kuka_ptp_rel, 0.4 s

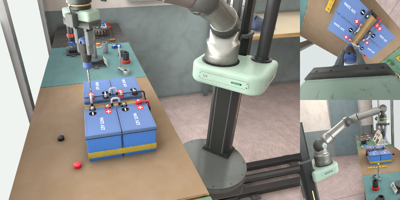R joints -14 66 -92 67 -111 -101 125, 616 -222 1047, 0 0 -100, 1 100 0, 31. Torso joints 485. Camera 1133 392 1312, -70 -51 -50, -58 81 -1

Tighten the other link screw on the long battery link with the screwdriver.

PTP_REL {A1 0.32, A2 -1.41, A3 1.23, A4 -0.85, A5 -1.73, A6 0.35, A7 -17.52}
GRIP(1.0)
